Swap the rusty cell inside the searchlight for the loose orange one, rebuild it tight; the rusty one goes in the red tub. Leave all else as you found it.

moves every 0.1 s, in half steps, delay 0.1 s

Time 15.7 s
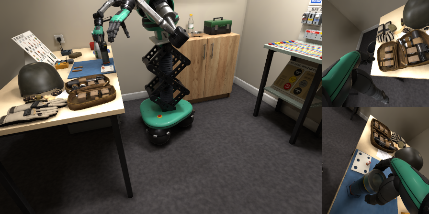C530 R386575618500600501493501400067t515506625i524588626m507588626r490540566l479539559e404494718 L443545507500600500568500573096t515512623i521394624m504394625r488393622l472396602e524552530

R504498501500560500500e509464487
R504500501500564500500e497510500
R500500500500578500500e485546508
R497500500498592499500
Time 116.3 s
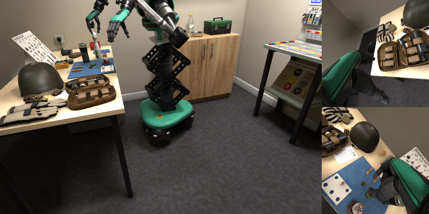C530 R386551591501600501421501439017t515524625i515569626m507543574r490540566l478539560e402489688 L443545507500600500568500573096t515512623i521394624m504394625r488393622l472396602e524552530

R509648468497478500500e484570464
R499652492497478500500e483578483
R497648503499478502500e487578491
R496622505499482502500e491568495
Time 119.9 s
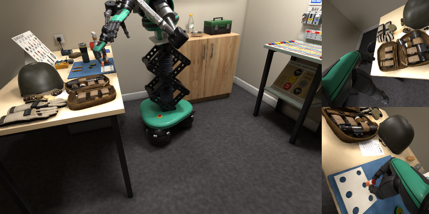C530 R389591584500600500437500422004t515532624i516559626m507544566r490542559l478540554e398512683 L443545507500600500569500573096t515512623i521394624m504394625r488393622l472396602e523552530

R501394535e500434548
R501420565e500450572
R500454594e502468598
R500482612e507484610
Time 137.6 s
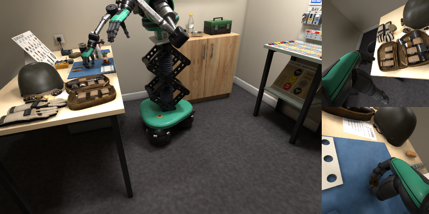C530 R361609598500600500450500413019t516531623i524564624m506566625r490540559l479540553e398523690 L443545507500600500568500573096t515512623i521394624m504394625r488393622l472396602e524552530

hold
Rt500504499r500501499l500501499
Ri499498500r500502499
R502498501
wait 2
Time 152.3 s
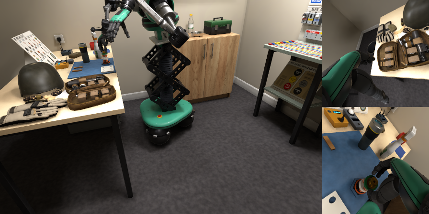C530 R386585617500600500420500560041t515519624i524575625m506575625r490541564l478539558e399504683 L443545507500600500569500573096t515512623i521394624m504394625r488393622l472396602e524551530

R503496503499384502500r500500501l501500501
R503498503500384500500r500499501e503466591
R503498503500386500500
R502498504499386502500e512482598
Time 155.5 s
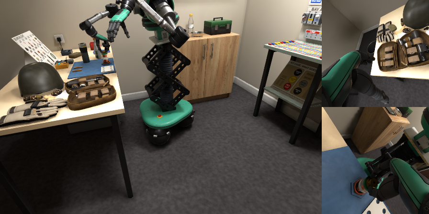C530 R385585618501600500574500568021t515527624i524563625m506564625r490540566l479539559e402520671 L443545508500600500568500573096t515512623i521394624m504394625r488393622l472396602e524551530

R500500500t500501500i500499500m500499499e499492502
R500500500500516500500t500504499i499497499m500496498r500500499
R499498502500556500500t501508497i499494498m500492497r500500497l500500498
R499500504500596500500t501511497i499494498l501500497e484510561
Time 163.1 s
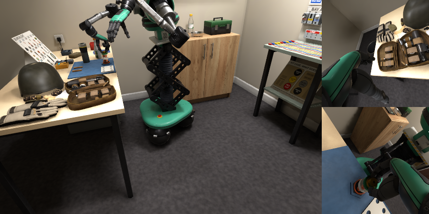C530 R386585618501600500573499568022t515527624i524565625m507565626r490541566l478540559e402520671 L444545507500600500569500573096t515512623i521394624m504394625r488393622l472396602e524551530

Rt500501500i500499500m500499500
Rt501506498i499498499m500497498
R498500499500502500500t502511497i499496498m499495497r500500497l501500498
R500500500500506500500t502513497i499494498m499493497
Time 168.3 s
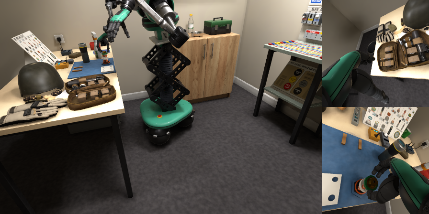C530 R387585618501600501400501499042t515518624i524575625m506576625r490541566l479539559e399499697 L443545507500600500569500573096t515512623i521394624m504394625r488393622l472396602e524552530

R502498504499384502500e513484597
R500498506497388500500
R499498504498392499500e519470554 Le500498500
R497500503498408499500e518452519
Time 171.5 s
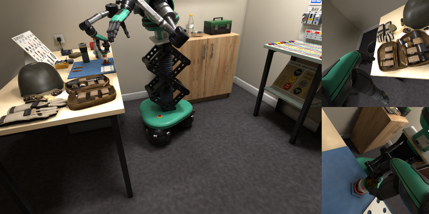C530 R385585618500600500575500566020t515528624i524563625m506564625r490541566l479539559e401520672 L443545507500600500568500573096t515512623i521394624m504394625r488393622l472396602e524551530

R500500506500606500500t501509498i499496499m500495498r500500497l501500497
R500498506500618500500t502509498i499495499m500494498r500500497e481506595
R502498504500620500500t502511497i499495498r500500497l501501498
R502498504498620499500t502512497i499494498m500493497r500500497l500500498e491498620
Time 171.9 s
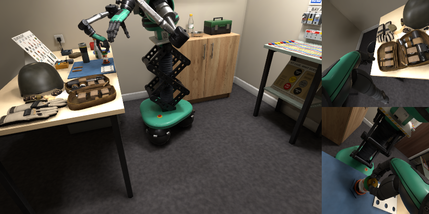C530 R386585619500600501600500500019t515529624i524562625m506564625r490541562l479540556e398521689 L443545507500600500568500573096t515512623i521394624m504394625r488393622l472396602e524551530

R503500503498618499500i499495498r500500497l500500498
R502498504497616500500l500500498
R503498503497610500500r500501497l500501498e515480604
R503498503497604500500
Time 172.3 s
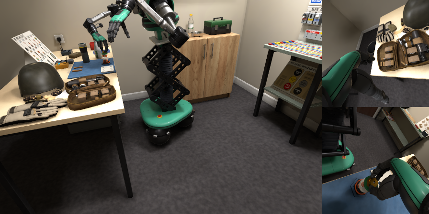C530 R386586619500600501569501428018t515530624i524562625m506564625r490540559l479540553e399520711 L443545507500600500568500573096t515512623i521394624m504394625r488393622l472396602e524552530

R504498501498596499500
R503498500497590500500r500501499l500501499e512444540
R504498498499582502500
R503498500500574500500e507422498
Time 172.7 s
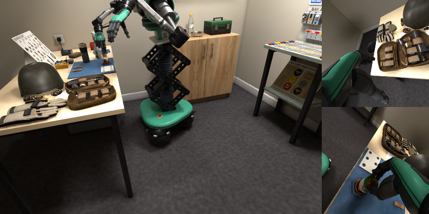C530 R386586619500600501511501401018t515530624i524562625m506564625r490542557l478541552e402509720 L443545507500600500568500573096t515512623i521394624m504394625r488393622l472396602e524552530

R506498500498566499500r499501499e506456500
R506500500500568500500e502508510
R504500498500574500500e498548511
R500500500500582500500
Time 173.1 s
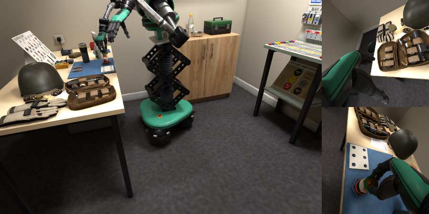C530 R387586619501600501463501407018t515530624i524562625m506564625r490543556l478542551e402508721 L443545507500600500569500573096t515512623i521394624m504394625r488393622l472396602e524552530

R500500497500588500500
R501500496502592501500
R501500496502596501500e482518433
R500500497502600501500
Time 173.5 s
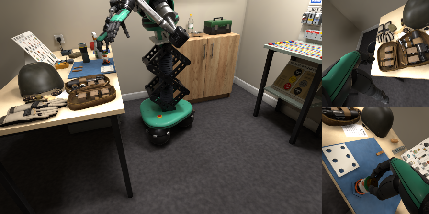C530 R387585618501600500417501445018t515530624i524562625m506564625r489543556l478542551e400514713 L443545507500600500568500573096t515512623i521394624m504394625r488393622l472396602e524551530

R500500497502606501500e485518402
R500500497503612500500e490514393
R500500497503618500500
R498500499504620498500e505512395
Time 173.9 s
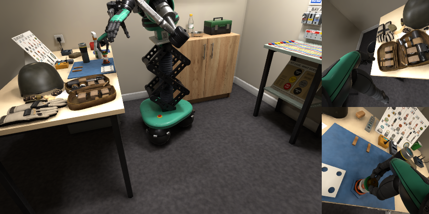C530 R386586618500600499401500516018t515530624i524562625m506564625r489543556l478542551e397518694 L443545507500600500568500573096t515512623i521394624m504394625r488393622l472396602e524551530

R500500500503620497500e511508403
R500500500503618500500e515490410
R500500500503620500500e519472418
R500498500501596498500t501506498i500498499m500497499e516466437
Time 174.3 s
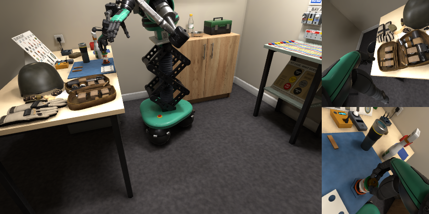C530 R386586618500600499445500583018t515530624i524562625m506564625r489543556l478542551e400516676 L443545507500600500568500573096t515512623i521394624m504394625r488393622l472396602e524551530

R500498500501552498500t499500500i500499500m500500501
R500498500501516498500t500499500i500501500m500501500
R500500500500504500500t500498500i500501500m500501499
Rt501498500i500502500m500502499
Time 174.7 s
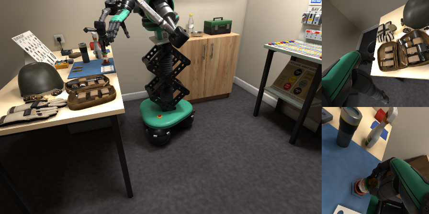C530 R385586618500600500476500597021t515528624i524564625m506566626r489543556l478542551e401514672 L443545507500600500568500573096t515512623i521394624m504394625r488393622l472396602e524551530

Rt501497500i500503500m500502500
Rt500492500i499510500m500508500r500500503l501498502
Rt500492500i499510500m500508500r500499504l501498503
Ri500507500m500506500r500498507l500498506
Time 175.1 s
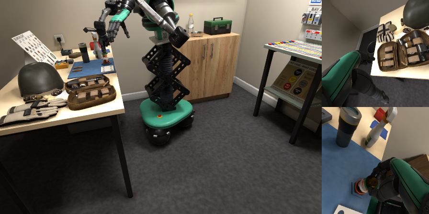C530 R385586618500600500476500597034t515522624i524571625m506571625r490542558l478540552e401514672 L443545507500600500568500573096t515512623i521394624m504394625r488393622l472396602e524551530

Rl500499505
R503498500500474500500r500501503
R503496500500432500500r500500502l501500502
R503496500500400500500e490460542
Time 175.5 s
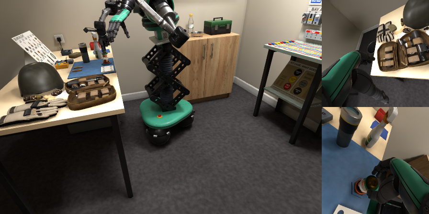C530 R386586617500600500465500594041t515519624i524575625m506575625r490541564l478539558e401512674 L443545507500600500568500573096t515512623i521394624m504394625r488393622l472396602e524551530

R503496500500390500500
R504496501500388500500r500499501l500500501e492452560
R504496501500388500500
R503496503499390502500r500500501e497462582
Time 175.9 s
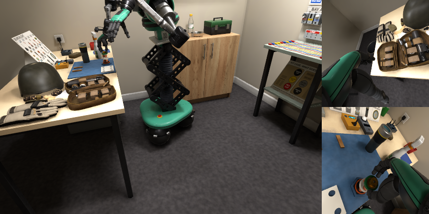C530 R386585617500600500410500544041t515519624i524575625m506575625r490540565l478539559e399503686 L443545507500600500569500573096t515512623i521394624m504394625r488393622l472396602e524551530

R503498503499390502500
R503500505499390502500e506472596
R502498504500388500500
R502498504498388499500e516482591
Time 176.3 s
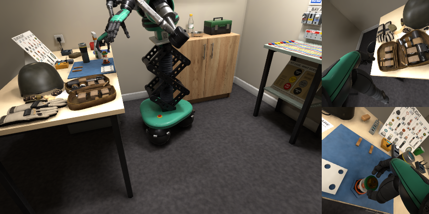C530 R387585618500600501405500469041t515519624i524575625m506575625r490540566l478539560e400498704 L443545507500600500569500573096t515512623i521394624m504394625r488393622l472396602e524552530

R500500506498390499500
R497498503497406500500e517472541
R496498502497432500500
R497498500498450499500e512454484
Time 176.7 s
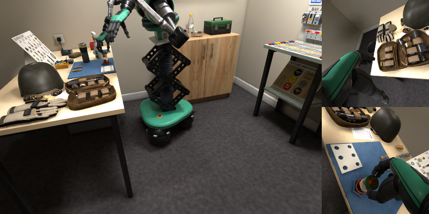C530 R387585619500600501449501414042t515519624i524575625m506575625r490540566l478539560e403493713 L443545508500600500568500573096t515512623i521394624m504394625r488393622l472396602e524551530

R499502502498458499500
R493498499499460502500e506474484
R494498500499458502500t500504500i500496500m500496500e494528516
R497500500500452500500i500498500m500498500l501500499e484582545 Le500498500
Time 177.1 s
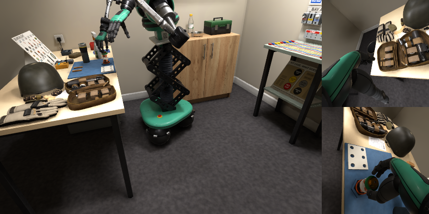C530 R387585619500600500476500403041t515519624i524575625m506575625r490540566l478539560e404489711 L443545507500600500568500573096t515512623i521394624m504394625r488393622l472396602e524551530

R499502504501446498500t500501500l501500500e483612552
R496500505500444500500t500501500i500499500m500499500e490606536
R497502503500436500500t499500500i500499500m500499500e492604515
R499502502500418500500t500503500
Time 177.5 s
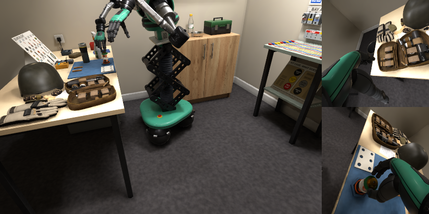C530 R387585619500600501513501401036t515522624i524572625m506572625r490540566l479539560e401511718 L443545508500600500568500573096t515512623i521394624m504394625r488393622l472396602e524552530

R499502502500414500500t500501500
R500500500497444500500t500503500i500498500m500499500
Rt500499500i500499500
hold
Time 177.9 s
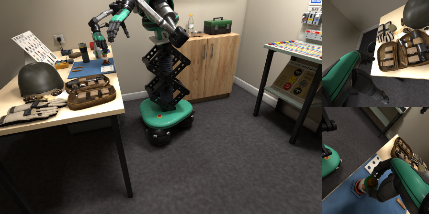C530 R386585619500600500555499417032t515524624i524571625m506571625r490540566l479539560e400519714 L443545507500600500569500573096t515512623i521394624m504394625r488393622l472396602e524551530

hold
hold
Rt500502500i500498500m500498500
Rt500505500i500496500m500496500
R500500500i500496500m500496500
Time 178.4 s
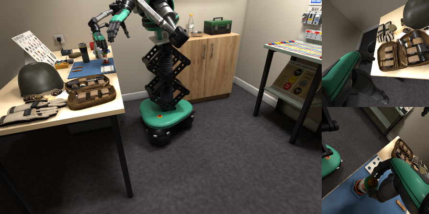C530 R386585619500600500555500417031t515523624i524570625m506570625r490540566l479539560e400519713 L443545507500600500568500573096t515512623i521394624m504394625r488393622l472396602e524551530

Rt500504500i500496500m500496500
Rt500504500i500496500m500501500
Rt500504500i500496500m500501500
Rt500504500i500495500
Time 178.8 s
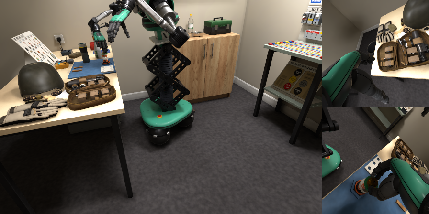C530 R386585619500600500555500417022t515529624i524564625m506568625r490540566l479539560e400519713 L443545507500600500568500573096t515512623i521394624m504394625r488393622l472396602e524551530

Rt500504500i499500500
Rt500500499i499499500
Rt501510497i499494498m500495498r500500499l500500499
Rt502519493i499488496m500490496r500500497l500500497
Rm500491497l501500497
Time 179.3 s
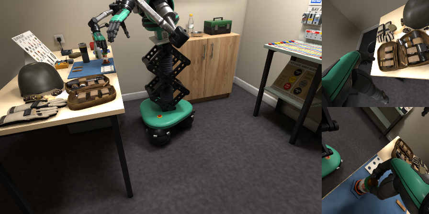C530 R386586619500600500555500417017t515533624i524563625m506567624r490540565l479539558e400519713 L443545507500600500568500573096t515512623i521394624m504394625r488393622l472396602e524551530

Rt501517494i498490497r500500497
Rr500500497l501501497
hold
Rr500500497l500500498
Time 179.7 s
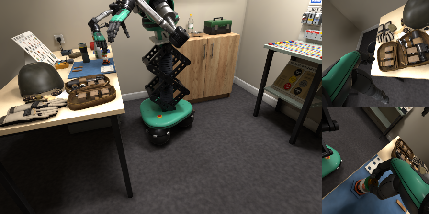C530 R387586619500600500555500417016t515533623i524562625m506567625r490540561l479540555e400519713 L443545507500600500568500573096t515512623i521394624m504394625r488393622l472396602e524551530

R500500500500502500500r500501497l500500498
hold
hold
R500500500500524500500r500501498l500501498
R500500500500548500500
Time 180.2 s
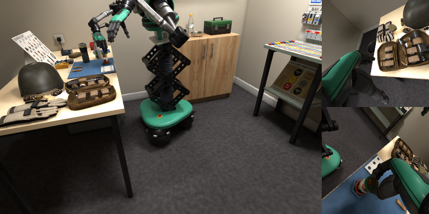C530 R387586619500600500554500416016t515533623i524562625m506567625r490541558l479540553e400518715 L443545507500600500568500573096t515512623i521394624m504394625r488393622l472396602e524551530

R500498500500562500500
R501500498500564500500t503519493i498490496m499490496r500501499l500501499
R501500498500562500500t503516494i498491497m499492497e507454517
R501500498500562500500
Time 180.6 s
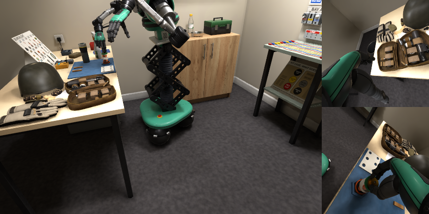C530 R387586619500600500514500401016t515533623i524562625m506567624r490542556l478541551e402512720 L444545508500600500568500573096t515512623i521394624m504394625r488393622l472396602e524551530

R501498498500562500500t502518494m500491497
R503500500501564498500t502516495i499491497m500492498r499501500
R503500500501564498500t502518494i499490497m500491497
R501500498500564500500t502516495i499491497m500492497
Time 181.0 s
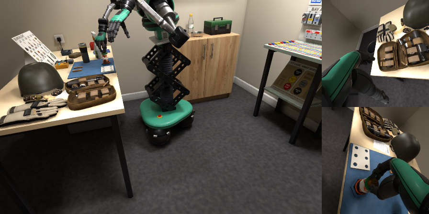C530 R387586619500600501472501404016t515533623i524562625m506567625r490543556l478542551e402504720 L444545507500600500568500573096t515512623i521394624m504394625r488393622l472396602e524551530

R498500499500564500500
R498500499500560500500t502517494m500490497
R498500499500540500500t502516495m500491497
hold
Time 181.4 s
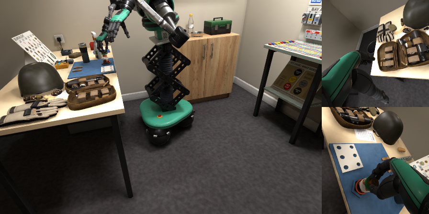C530 R387586618500600500435500424015t515533623i524561625m506567625r490543556l478542551e401508718 L444545507500600500568500573096t515512623i521394624m504394625r488393622l472396602e524551530

hold
Rt503519493i498491497m500490496
Rt504522492i497490497m500488496
R500500500500512500500t504524490i497489496m500487495
R500500500500536500500t504525490i497488496m499486495
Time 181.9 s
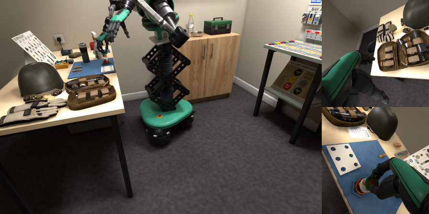C530 R387585618500600500433500426015t515534624i524561625m506567625r490543556l478542551e401508717 L443545507500600500568500573096t515512623i521394624m504394625r488393622l472396602e524551530

R500500500500540500500
R500500500500526500500t503517494i498491497m500489497r500500499
R499500502500508500500m500490497
Rt504520493i499490497m500489496
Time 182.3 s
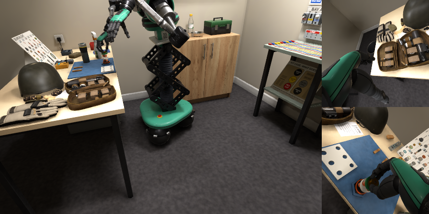C530 R387585618500600500419500441015t514533624i523560625m506567625r490543556l478542550e400510714 L443545507500600500568500573096t515512623i521394624m504394625r488393622l472396602e524551530

Rt504523491i498489496m500487495
R500502500500504500500t505525490i498488496m500486495
R500502500500524500500e496498478
R500502500500542500500
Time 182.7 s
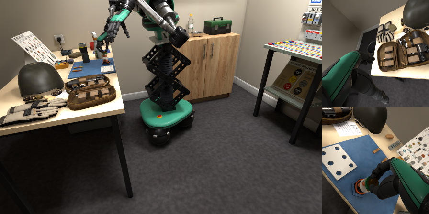C530 R387585618500600500418500443015t514534624i524560625m506567625r490543556l478542550e400510713 L443545507500600500568500573096t515512623i521394624m504394625r488393622l472396602e524551530

R500500500500534500500
hold
R499500502501504498500
hold
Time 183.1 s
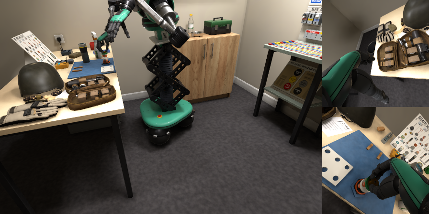C530 R387585618500600500409500459015t514534624i525560625m506567625r490543556l478542550e399510710 L443545507500600500568500573096t515512623i521394624m504394625r488393622l472396602e524551530

hold
hold
R500502500500524500500
R500502500500542500500
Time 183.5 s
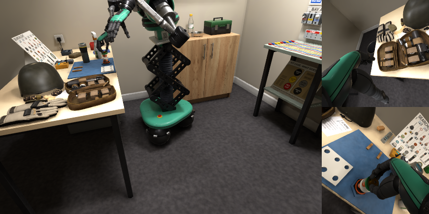C530 R387585618500600500407500464015t514533624i525560625m507567625r490543556l478542550e399511709 L444545507500600500568500573096t515512623i521394624m504394625r488393622l472396602e524551530

R501502498500536500500
hold
Rt507525490m499485494
hold
